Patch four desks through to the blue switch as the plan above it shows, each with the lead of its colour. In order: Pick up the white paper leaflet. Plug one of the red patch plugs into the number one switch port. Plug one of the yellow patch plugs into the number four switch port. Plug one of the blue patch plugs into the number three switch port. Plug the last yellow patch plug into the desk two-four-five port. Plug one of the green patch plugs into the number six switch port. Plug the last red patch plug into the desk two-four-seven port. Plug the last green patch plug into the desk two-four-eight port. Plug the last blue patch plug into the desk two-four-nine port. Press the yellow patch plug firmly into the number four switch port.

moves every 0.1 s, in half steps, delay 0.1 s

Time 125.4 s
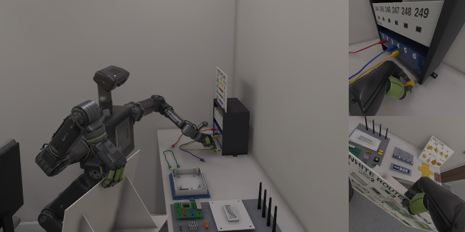C518 R449632494474596508592527473000t514536624i519549625m504549623r488547621l472548609e396630526 L558717742558579479466500406002t515466624i516442625m506455563r490457556l478458551e471656780

L493466533500488500500
L489450548500484502500
L487438563500480502500
Ri499486493r501497499 L486430569498476502500t502486496
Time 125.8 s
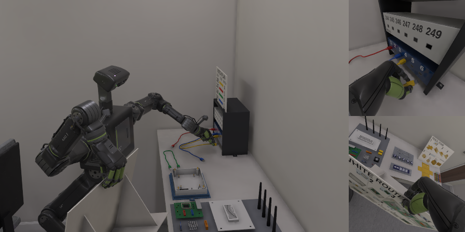C518 R449632494474596508592527473000t514536624i520549625m504549624r487548622l472548609e396630526 L556707752559579486477500403002t515466624i516442625m506455563r490457556l478458551e465652782

L484428571498474502500
L483430573500476502500
Ri498488495 L483436577500476500500
L484442581498476500500
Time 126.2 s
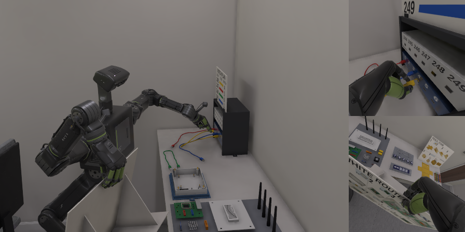C518 R449632494474596508592527473000t515536624i522549625m504549624r488548622l472548609e396630526 L553693766560580495493499400002t516466624i516442625m506455563r490457556l478458551e459648784

Ri497489495 L486448581498476502500
Ri496491496 L489454578500478502500
L501466561500484500500
Rt501522490i497488494 L514476542500488500500
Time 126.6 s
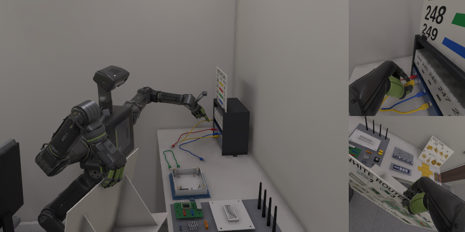C518 R449632494474596508592527473000t514537624i523550625m504549624r488548622l472548609e396630526 L550683784560580504510498401002t516466624i516442625m506455563r490457556l478458551e454645785

Rt501524490i497483493m501493497 L519488521
L519496507
hold
Ri499483492 L504500499
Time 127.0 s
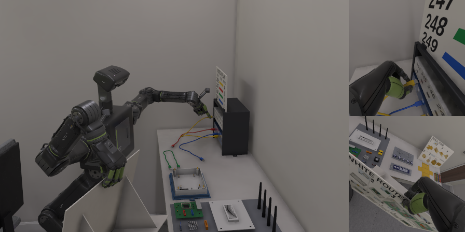C518 R449632494474596508592527473000t514536624i520549625m504548624r488547622l472548609e396630526 L554680788559580506514497401002t516466624i516442625m506455563r490457556l478458551e457646785

hold
hold
L500498502
Rt503526489i499483492
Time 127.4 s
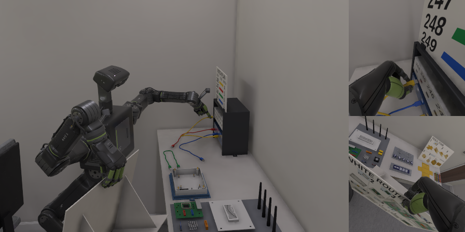C518 R449632494474596508592527473000t514536624i520548625m505548624r488547622l472548609e396630526 L554680788559580506514498401002t516466624i516442625m506455563r490457556l478458551e457646784

hold
hold
Ri498485493
hold
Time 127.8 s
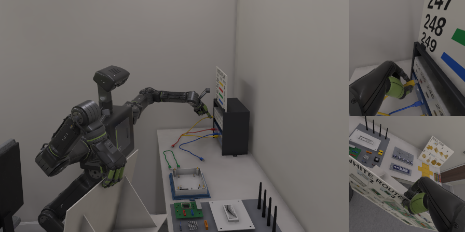C518 R449632494474596508592527473000t514536624i521548625m505548624r488547622l472548609e396630526 L554680788559580506514498401002t516466624i516442625m506455563r490457556l478458551e457646784

hold
hold
hold
hold
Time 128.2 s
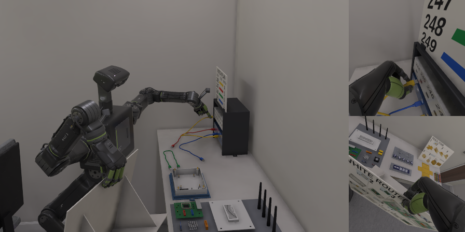C518 R449632494474596508592527473000t514536624i522549625m505548624r488548622l472548609e396630526 L554680788559580506514498401002t516466624i516442625m506455563r490457556l478458551e457646784

hold
Rt504526489i497486493r500497498
hold
hold
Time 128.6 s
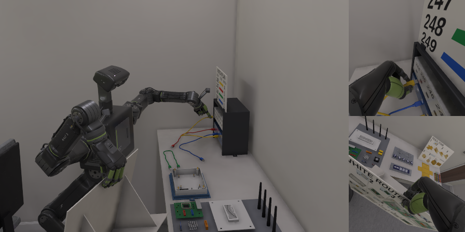C518 R449632494474596508592527473000t515536624i524548625m505548624r488547622l472548609e396630526 L554680788559580506514498401002t516466624i516442625m506455563r490457556l478458551e457646784

Ri496488495
hold
L502500502500500502500
L509500503499502506500
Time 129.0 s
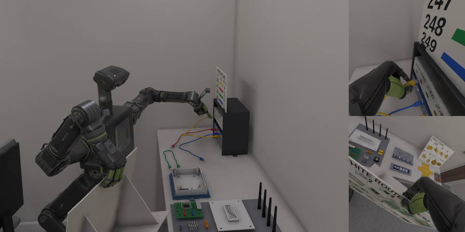C518 R449632494474596508592527473000t516535624i526548625m505548624r487548622l472548609e396630526 L554680788559581507514498401002t516466624i516442625m506455563r490457556l478458551e457647784

L512500502500504510500
L512500502
L510500502
L508500501
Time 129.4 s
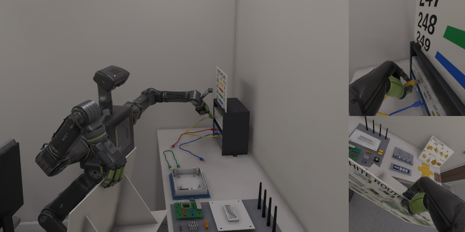C518 R449632494474596508592527473000t516535624i526548625m505548624r487548622l472548609e396630526 L557681788555583505512498401002t516466624i516442625m506455563r490457556l478458551e460648784

L508500499
L508500499t503486495
Ri494488494m500493496r501496498 L508500499t503482494i503517494
L510500500500502500500t504479492i504520492
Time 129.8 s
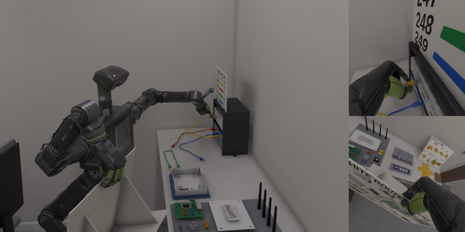C518 R449632494474596508593527473000t516535624i526548625m504548624r487548622l472548609e396630526 L557681788555583506513498401002t516466624i516442625m506455563r490457556l478458551e462648783

Ri494487494m500494497 L512500500t504477491i504523490
L514500498t505474489i502527487
Ri496483492m501495497 L512500496t506473488i500530484
Ri500481491r501498499 L510500499t508472487
